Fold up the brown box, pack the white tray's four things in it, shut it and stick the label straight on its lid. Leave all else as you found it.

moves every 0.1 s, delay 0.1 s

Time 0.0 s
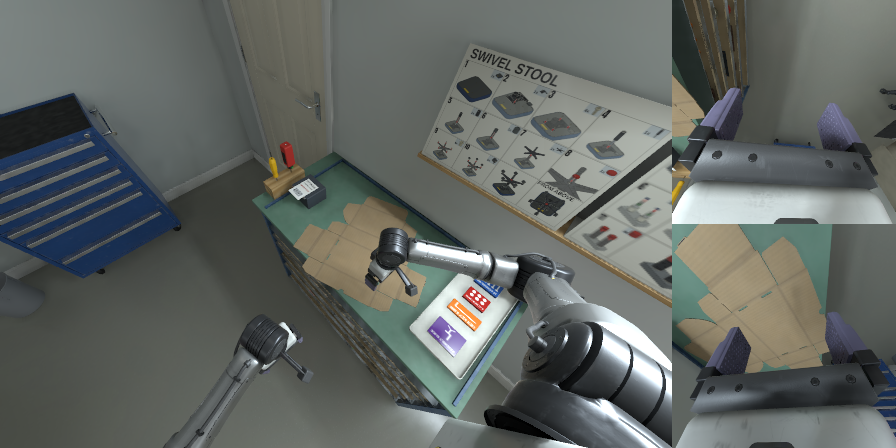C555 R540680327500600500426500432094e618630302 L468682273500600500426500432094e428641202 E458555

hold
R500498500 L500498500
R500491500e500491500 L500491500e500491500
R500483500e500482500 L500483500e500482500
R500476501e500476500 L500476501e500476500
R500472500e500476501 L500473500e499476501
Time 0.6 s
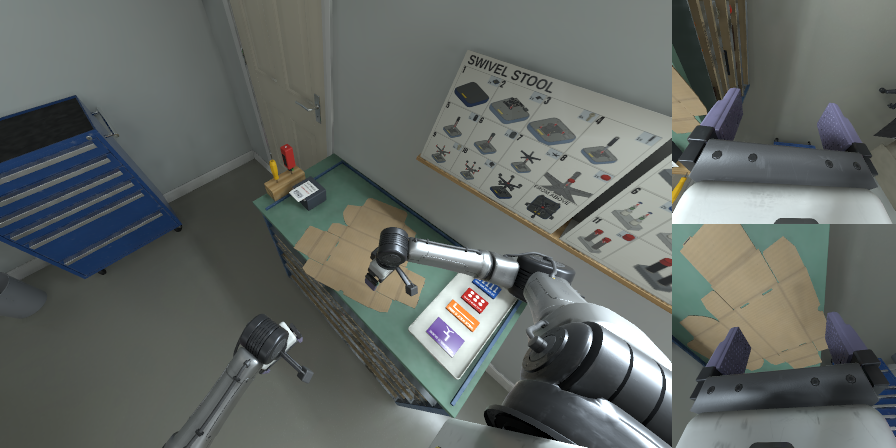C555 R540680327500600500426500432094e618630302 L468682273500600500426500432094e428641202 E458555

R500473500e500476501 L500473500e499477501
R500477500e500478501 L499476500e500478500
R500480500e500479500 L500479500e500479500
R500479500e500479500 L500480500e500479500
R500481500e500479499 L500481500e500479500
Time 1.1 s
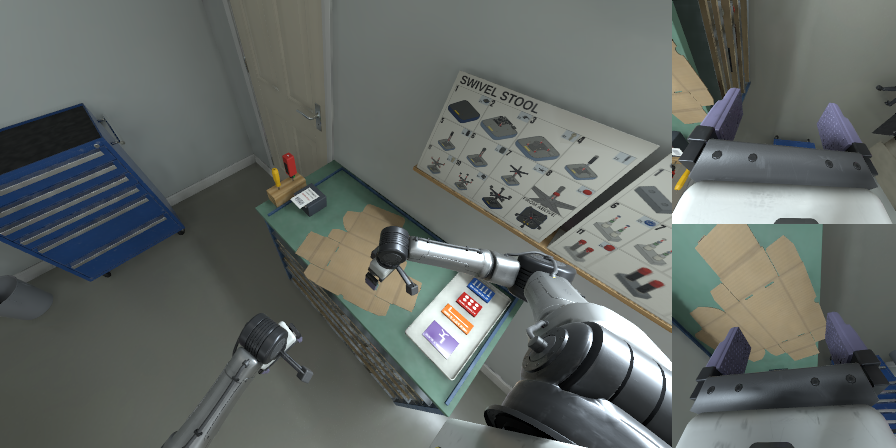C555 R540678327500600500426500432094e618629303 L468680273500600500426500432094e428640202 E458555

R500486500e499481498 L500486500e501480499
R500494500 L500494500e501489499
hold
hold
hold
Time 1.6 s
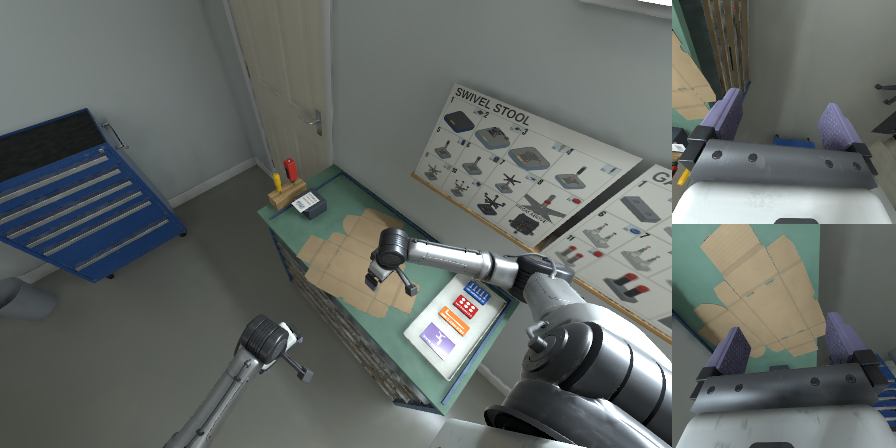C555 R540680327500600500426500432094e618630302 L468682273500600500426500432094e428641202 E458555

L500499500
R497502496500500500493 L499502497500500500493
R487511481 L497511485
R477521465500500500485 L494520472500500500485
R471527456 L492524464
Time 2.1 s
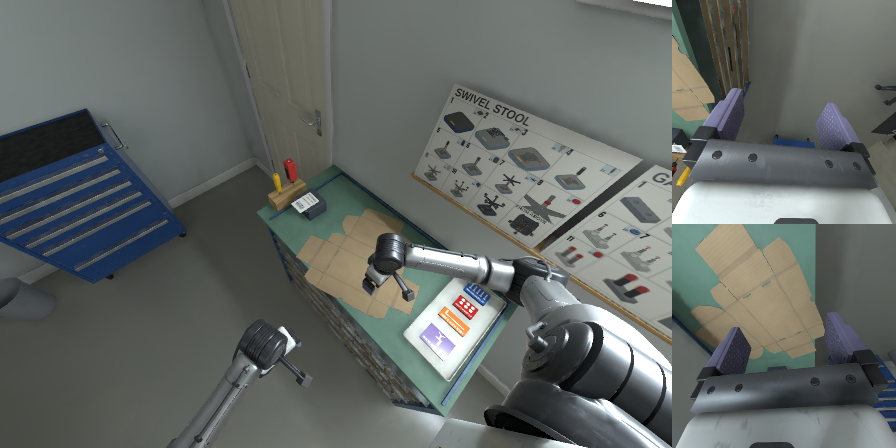C555 R535684320500600500426500432084e614635299 L466686268500600500426500432082e427642196 E458555

R471527456500500500488 L492524465500500500490
R471525458 L493524468
R471525458500500500492 L492525467500500500493
R471526457 L492525466
R472527457500500500493 L493524466500500500493
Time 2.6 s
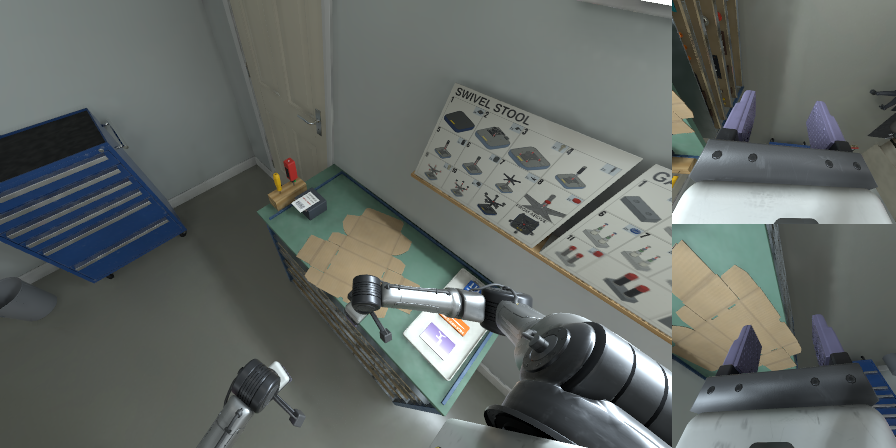C555 R520698297500600500426500432064e601650288 L462699250500600500426500432064e424644178 E458555

R472526458 L493524467
R471526458500500500493 L493524467500500500493
R471525458 L492524466e495495472
R474523461 L493522469
R484514476 L495514481
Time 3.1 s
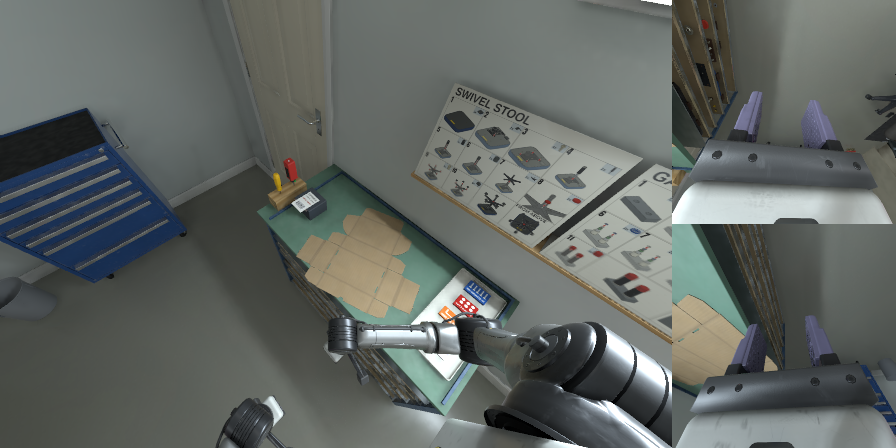C555 R506712276501600500426501432050e587659274 L459712233500600500426500432050e422643163 E458555

hold
hold
hold
hold
hold
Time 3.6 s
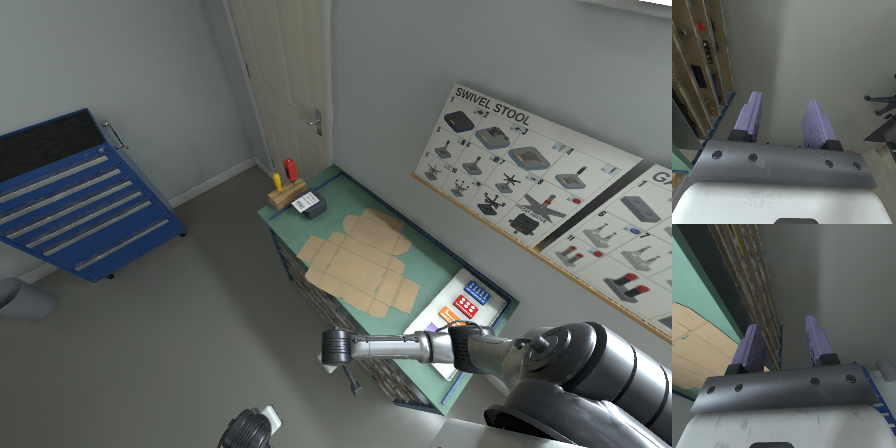C555 R504713273500600500426501432050e586660272 L458713231500600500426500432050e422643162 E458555

B501500498
B503500493
B505500487
B508500479
B512500472
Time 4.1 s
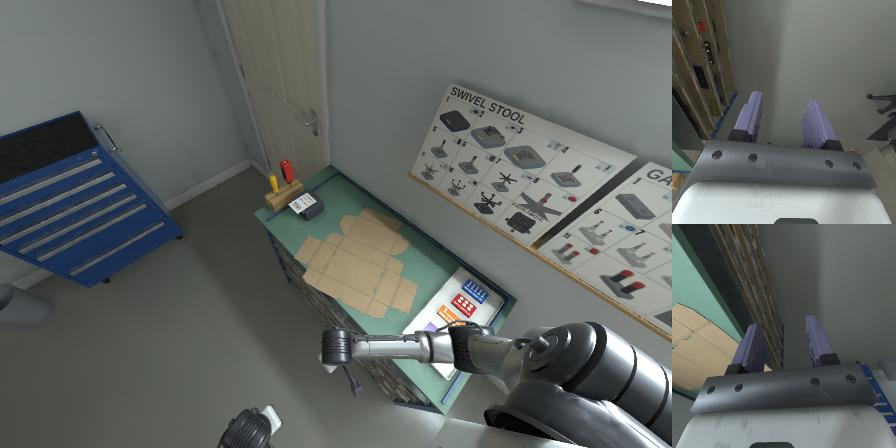C555 R504713273500600500426500432050e586660273 L458713231500600500426500432050e422643162 E458555

B515501465
R499500501 B518501459
B522501453
B525503447
B528505442
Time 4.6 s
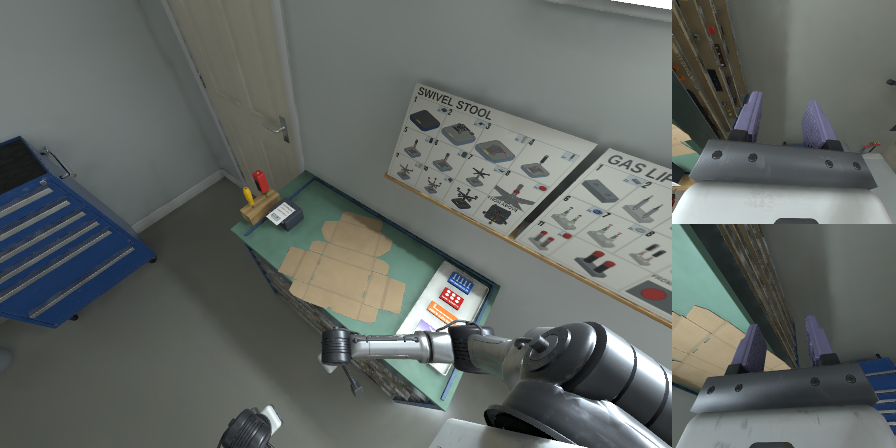C555 R505713274500600500426501432050e586660272 L458713231500600500426500432050e422643162 E458555

B531506437
B534508431
B537510427
B539513423
B540517420
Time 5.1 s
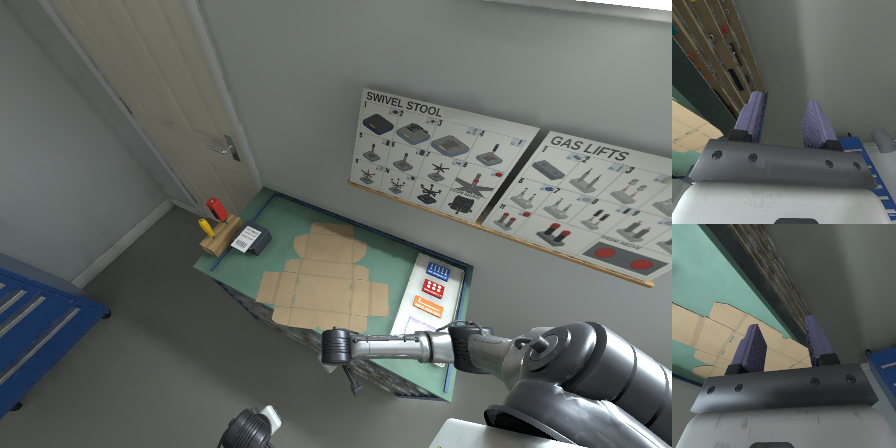C555 R504713274500600500426500432050e586660272 L458713231500600500426500432050e422643162 E458555

B542520416
B543523415
B543526413
B541530412
B539533411
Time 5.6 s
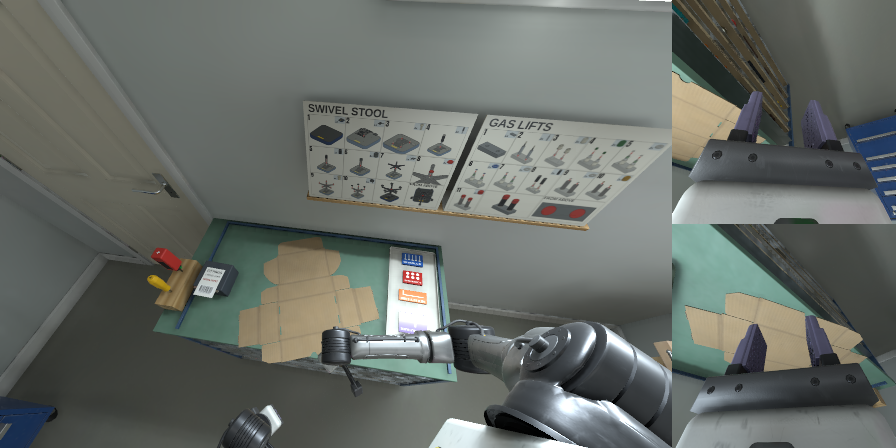C555 R504713274500600500426500433050e586660272 L458713232500600500426500432050e422643162 E458555

B538535411
B536537411
B532539412
B528539414
B525539417
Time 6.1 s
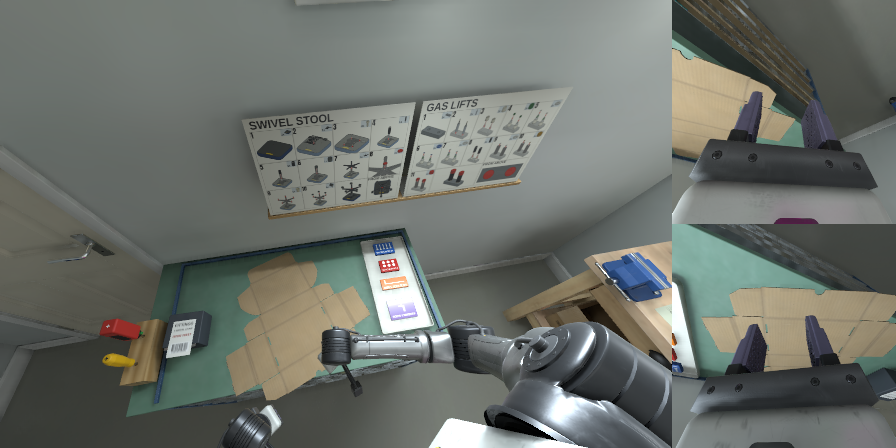C555 R504713273500600500426500432050e586660273 L458713231500600500426500432050e422643162 E458555

B521539419
B518538422
B514535426
B511533431
B509530435
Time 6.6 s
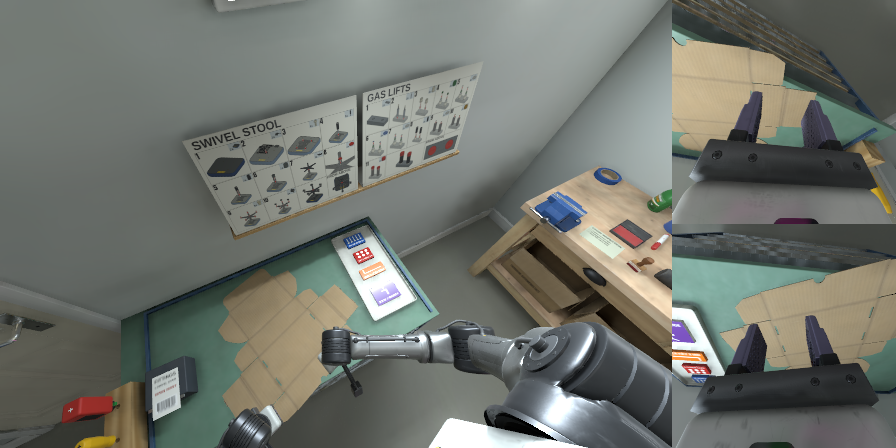C555 R504713274500600500426500433050e586660272 L458713231500600500426500432050e422643162 E458555

B507528440
B504525446
B503522452
B502518458
B501515464
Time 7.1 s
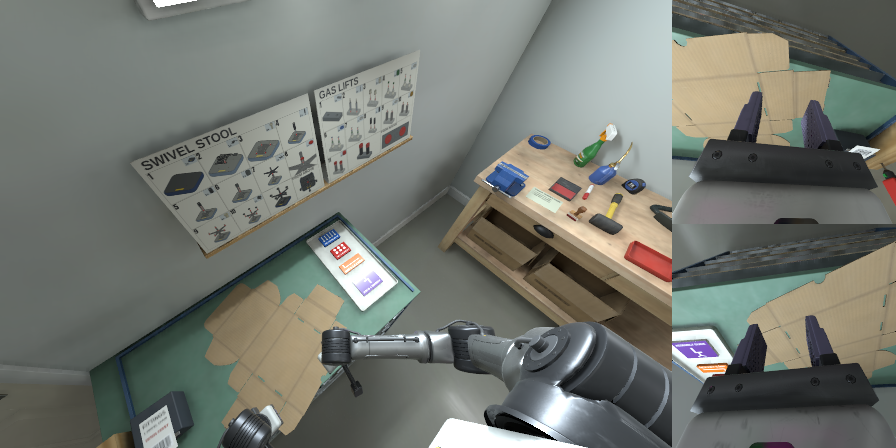C555 R504713274500600500426500432050e586660272 L458713231500600500426500432050e422643162 E458555

B500512470
B500509477
B500506485
B500503492
hold
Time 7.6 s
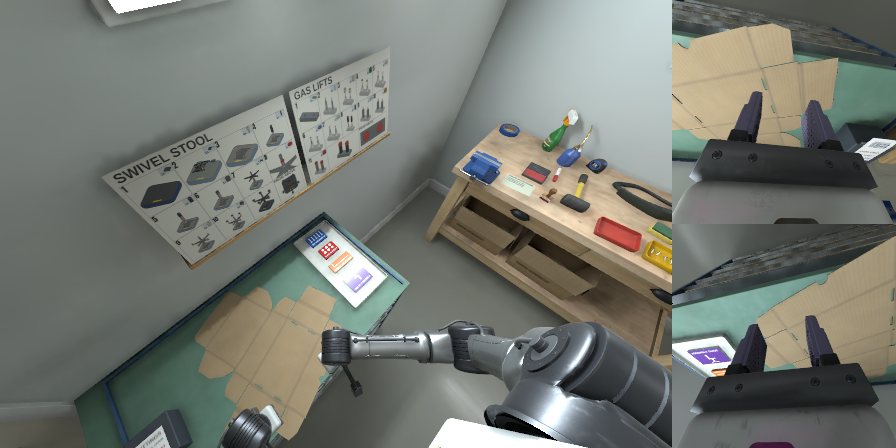C555 R504713274500600500426500432050e586660272 L458713231500600500426500432050e422643162 E458555

hold
hold
hold
E502501
E518506
E548515
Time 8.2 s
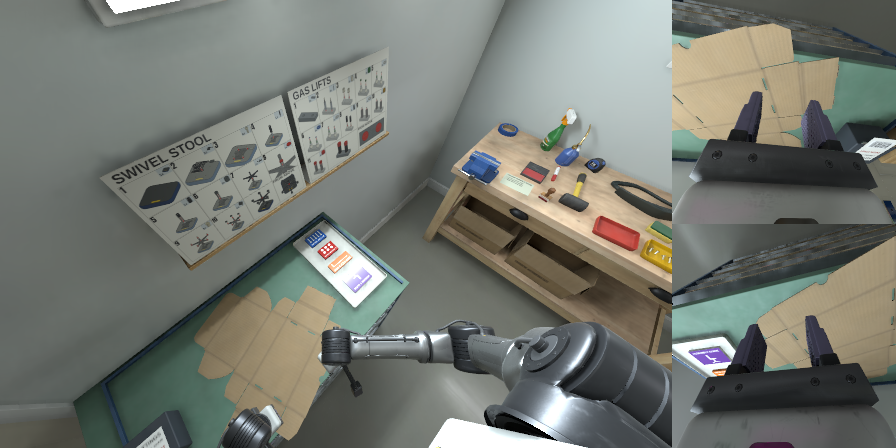C555 R504713274500600500426500433050e586660272 L458713232500600500426500433050e422643162 E458555

E583527
E612536
E624540
E619538
E594530
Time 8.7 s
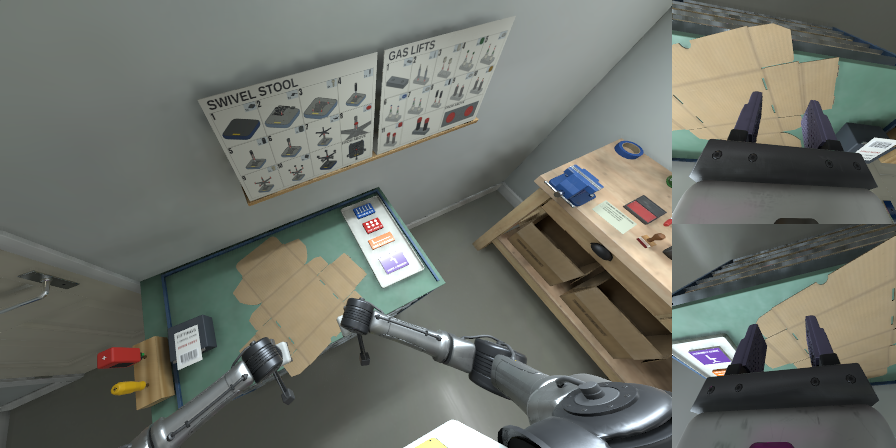C564 R523710271500600500404500474050e595657233 L463710255500600500404500473050e399640210 E485564

E558519
hold
hold
hold
hold
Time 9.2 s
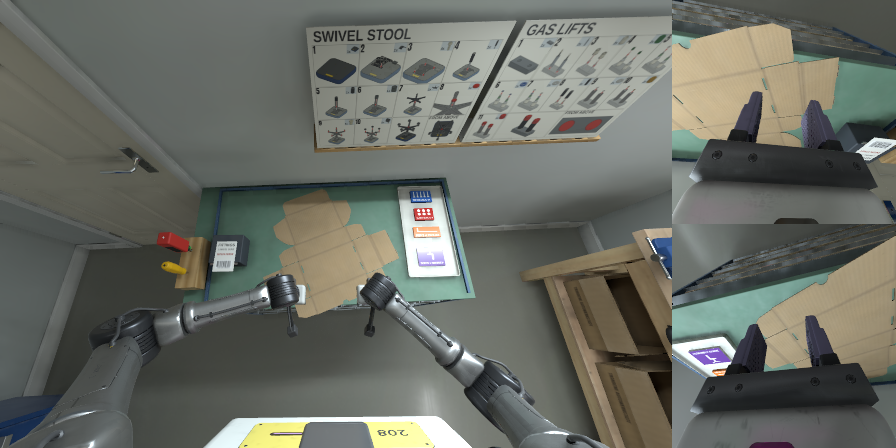C569 R532709267500600500400500500050e591656211 L470709267500600500400500500050e396639240 E500569

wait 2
B500499501
B500497508
B500492522
B501486537
B501480551
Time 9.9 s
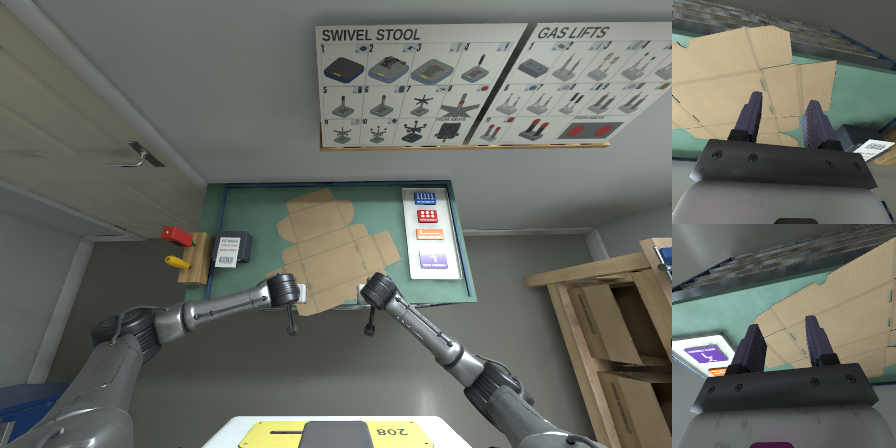C569 R532709267500600500400500500050e591656211 L469709267500600500400500500050e396639240 E500569

B499475562
B498472570
B497470575
B495469577
B494470576
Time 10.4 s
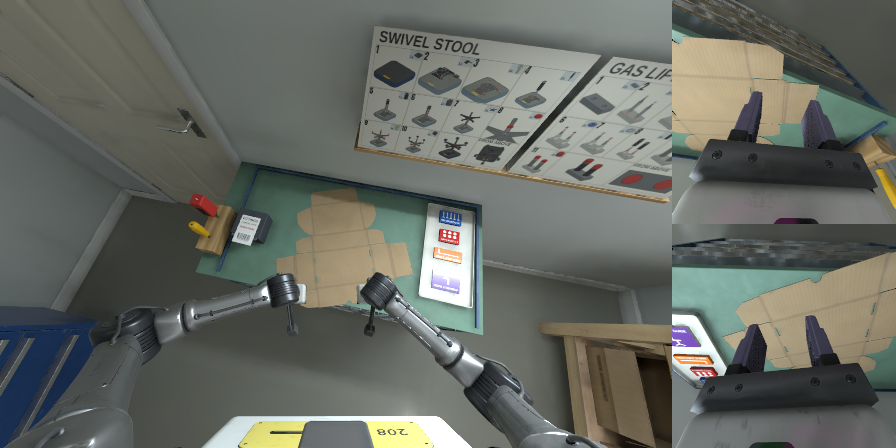C569 R532709267501600500400501500050e591656211 L470709267500600500400500500050e396639240 E500569

B493473572
B492476564
B492480554
B493485541
B496491527
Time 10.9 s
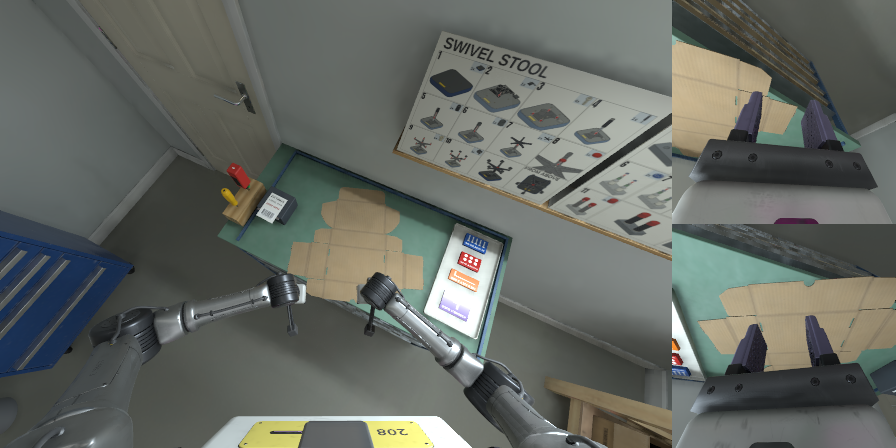C569 R532709267501600500400501500050e591656211 L470709266500600500400500500050e396639240 E500569

B498496513
hold
hold
hold
hold
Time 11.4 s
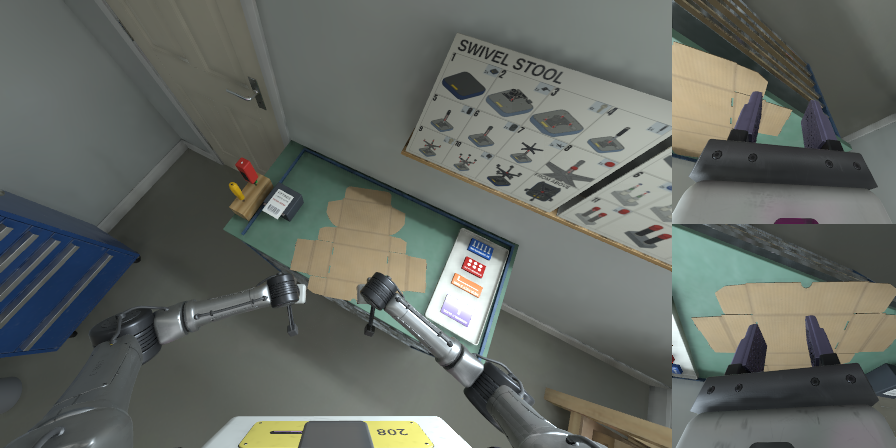C569 R532709267501600500400501500050e591656211 L470709267500600500400500500050e396639240 E500569

hold
hold
Re510496511
Re519491524
Re523488532
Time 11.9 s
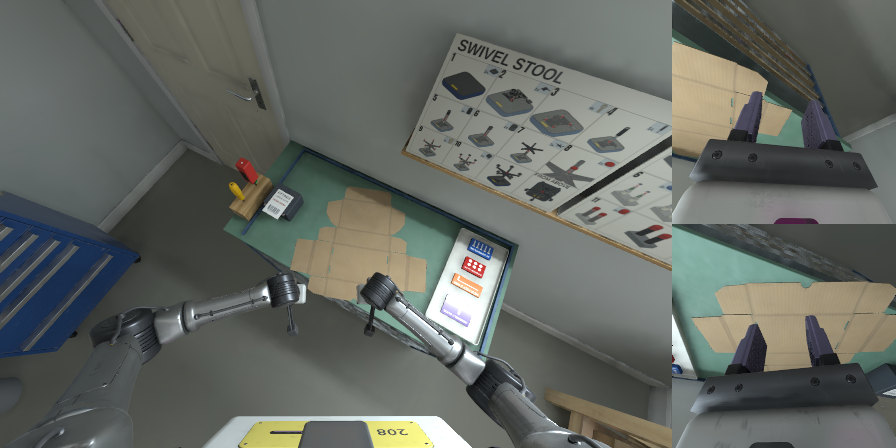C569 R532709267501600500400501500050e595654216 L470709267500600500400500500050e396639240 E500569

Re522486533
Re519485533
Re517484533
Re514483534
Re512483534
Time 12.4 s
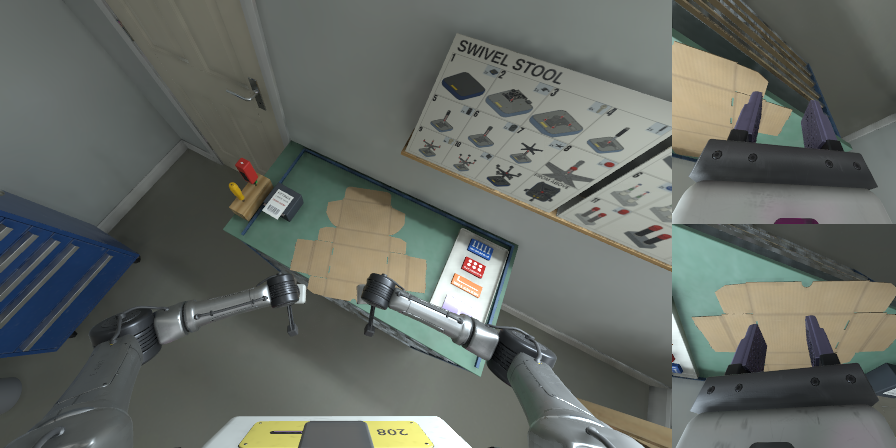C569 R532709267501600500400501500050e604647233 L470709267500600500400500500050e396639240 E500569

Re509482533
Re507482532
R500500500e504486524
Re502493511
hold
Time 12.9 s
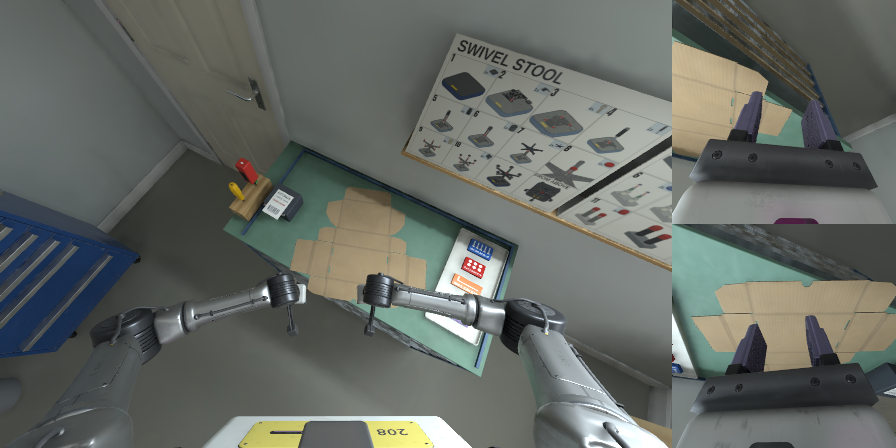C569 R532709267500600500400500500050e607639246 L470709267500600500400500500050e396639240 E500569

hold
hold
R514499516500502500500 L507499521500502499500
R527499533500503501500 L514499542500503499500
R536498545500504502500 L519498556500504498500
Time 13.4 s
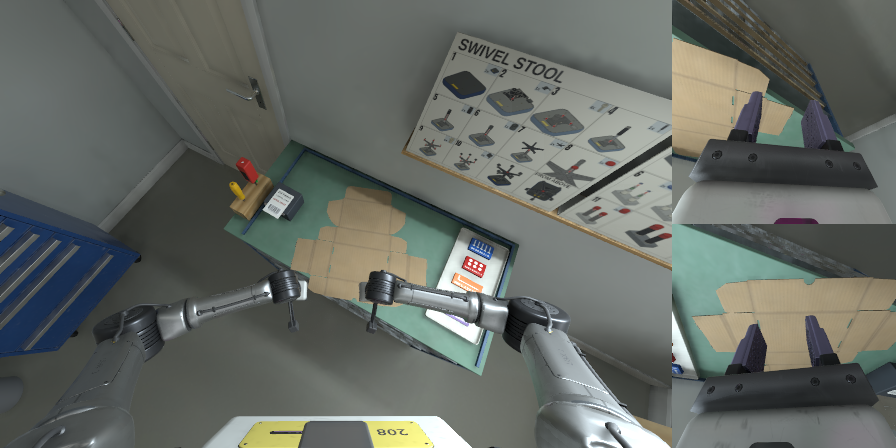C569 R537709273500600500400500502050e610637247 L472709275501600500400501502050e400639244 E500569

R534498543500504502500 L518498554500504498500
R531499539500504502500 L515499551500504499500
R532499541501504501500e511485510 L517498552500504499500e529494532
R534498542501504501500 L518498554500504498500
R533498541500504502500 L517498553500504498500
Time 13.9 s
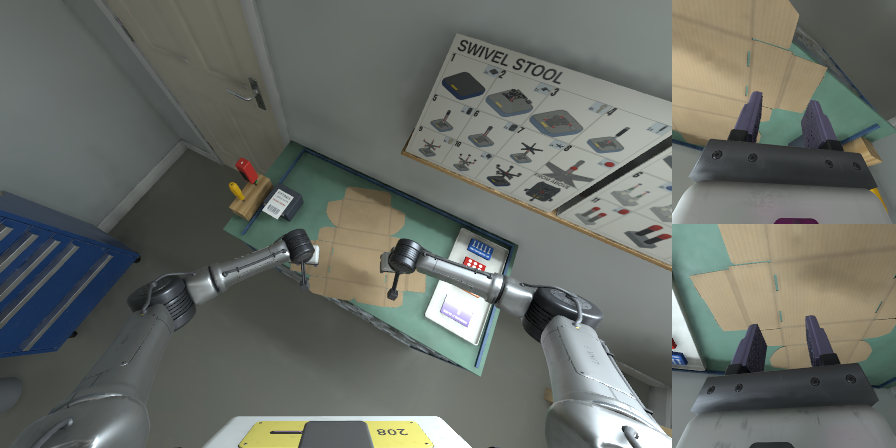C569 R554708295497600501400497509050e617629251 L481708302504600499401504509050e414637260 E500569

R532499540500504502500 L516499551500504499500
R533499540500504501500 L517499551500504499500
R533498541501504501500 L517498552500504498500
R530498538501504502500 L515498549501504498500
R520499524 L510499531
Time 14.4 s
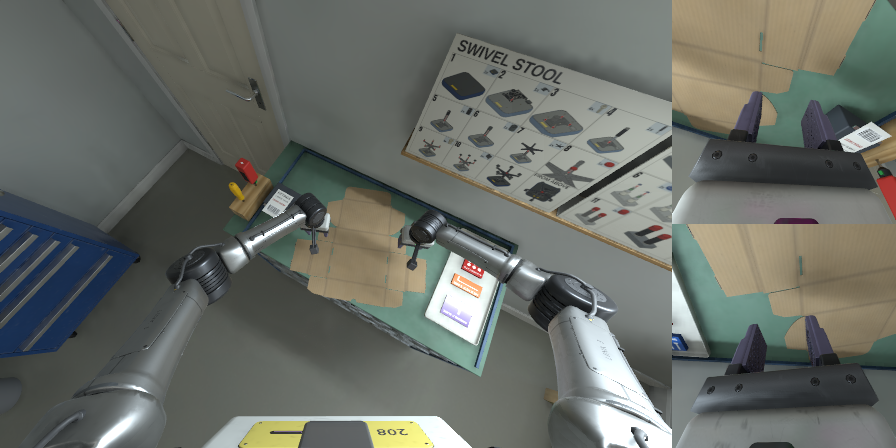C569 R571707315494600501402494516050e618625256 L490708329507600498402507517050e436632273 E500569

R507500509
hold
hold
hold
L500500500
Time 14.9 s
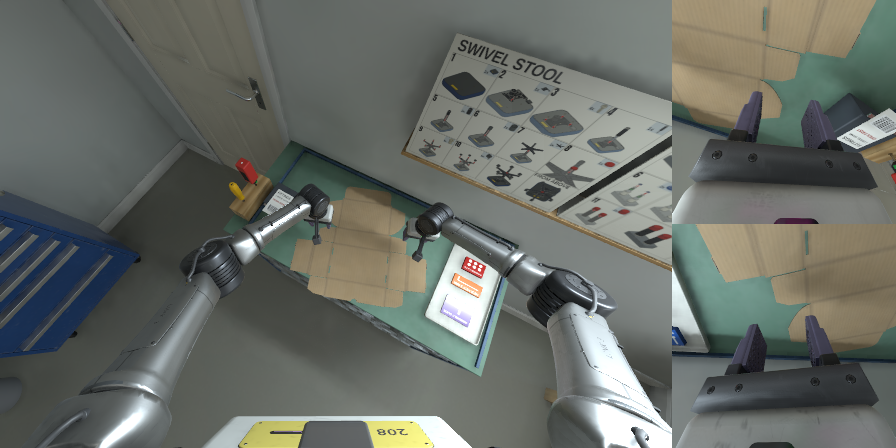C569 R573707318493600501402493517050e617624257 L491707332507600499402507517050e439631274 E500569

R500502499 L499502500
R500507500e501505502 L500507500e500505502
R500515500e501513502 L501515500e499513502
R500522500e500521501 L500522500e500521501
R500527499e498525500 L499527500e503523499
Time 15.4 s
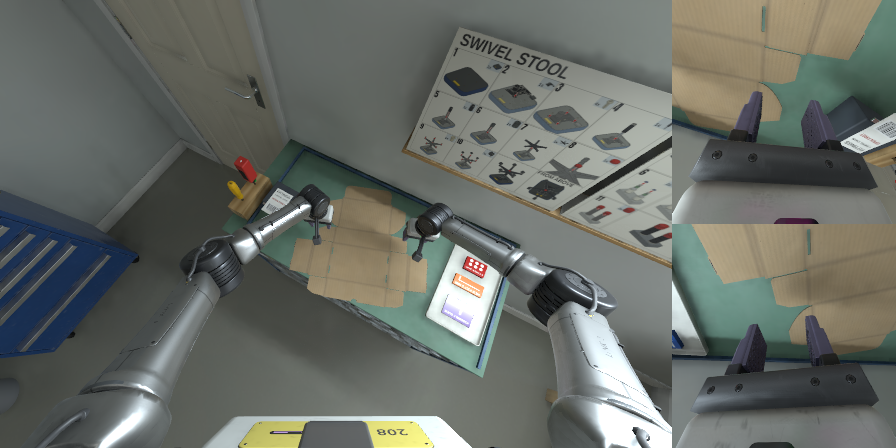C569 R573708318493600501402493517050e617624257 L491708332507600499402507517050e439630275 E500569

R500527500e497524500 L500527500e504523499
R500523500e499522500 L500523500e502521500
R500520500e500520500 L500520500e500520500
R500520500e500520500 L500519500e499520500
R500519500e501520500 L500519500e499520500
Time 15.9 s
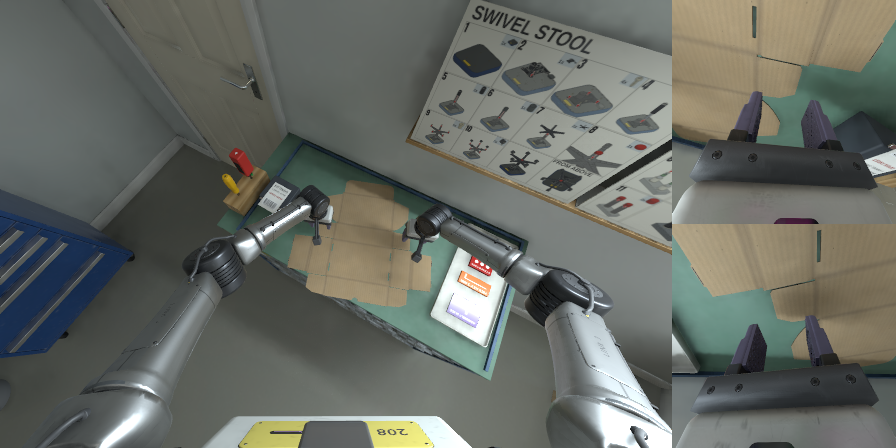C569 R573710317493600501402493517050e616625257 L491710332507600499402507517050e440631274 E500569

R500520500e500520500 L500520500e500521500
R500519500e501520500 L499520500e500521500
R500518500e501519500 L500518499e498520501
R500513500e503517500 L500513500e495519502
L500506501e496511501
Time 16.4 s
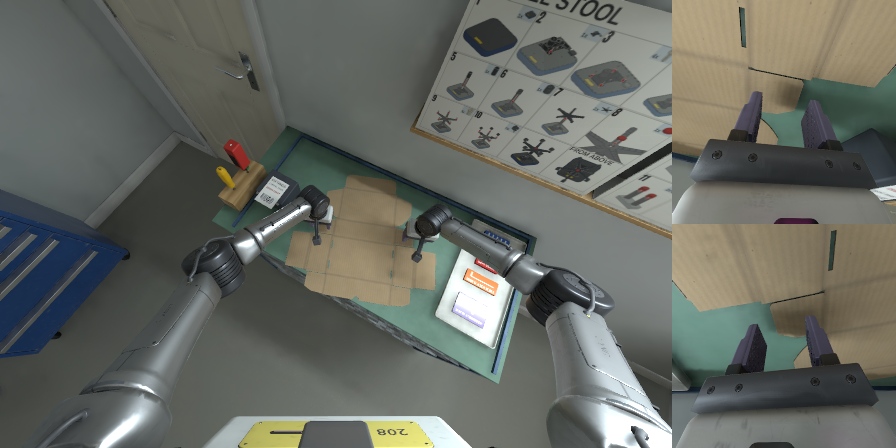C569 R573708317493600501402493517050e617624257 L491708331507600499402507517050e439630275 E500569

hold
hold
hold
R500502499
R500503499 L500502499
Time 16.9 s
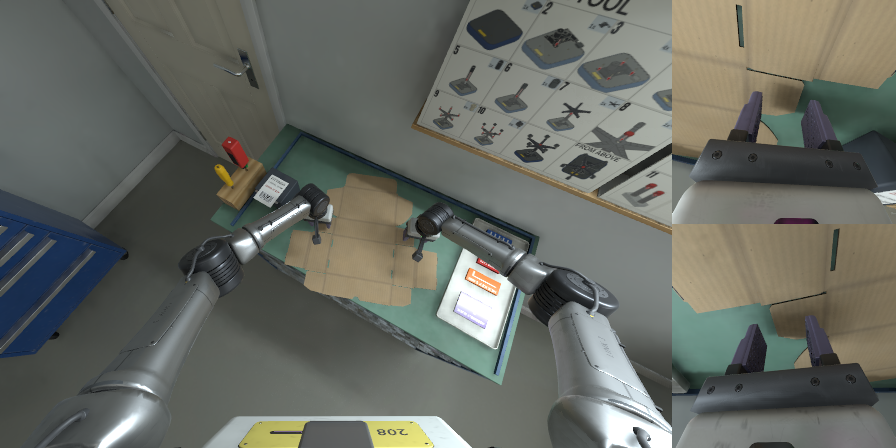C569 R573707317493600501402493517050e617624257 L491707332507600499402507517050e438630275 E500569

R500509500 L500509499
R500516500499500500500 L501516499499500500500
R500518499 L501517498
R500513500 L500513499
R500507501 L499507500
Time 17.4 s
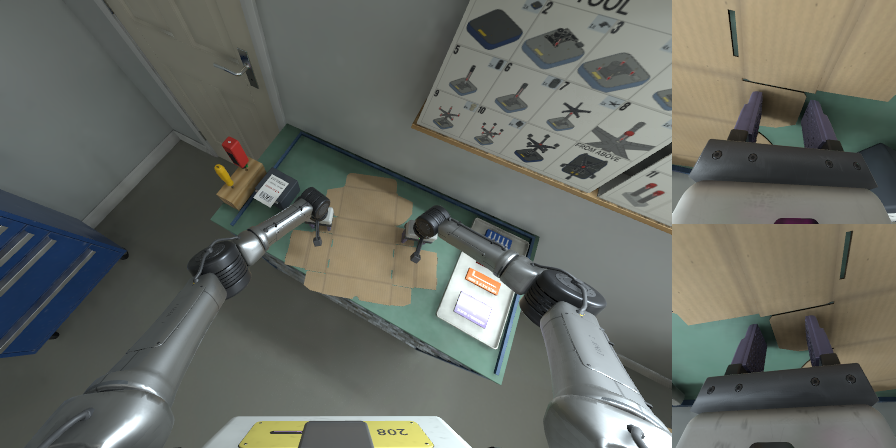C569 R573713317494600501402494517050e614626257 L491713331506600498402507517050e443631274 E500569

hold
R500507500500499501500
hold
R499506501 L500506500
R493505502 L503504500
R487503503 L506503499
